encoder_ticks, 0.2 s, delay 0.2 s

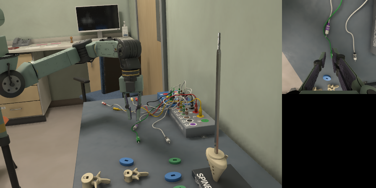R joints -35 102 84 101 -105 -90 37, 704 -157 849, -1 -7 -100, 97 -23 1, 19. Torso joints 567. Base. Camera 608 -1082 1221, 13 94 -30, 99 -16 -6
1644,3204,3000,3196,854,1020,2465,19,567,0,0,2048

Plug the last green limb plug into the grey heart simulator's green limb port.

1695,3176,3039,3184,896,1049,2318,19,568,0,0,2048
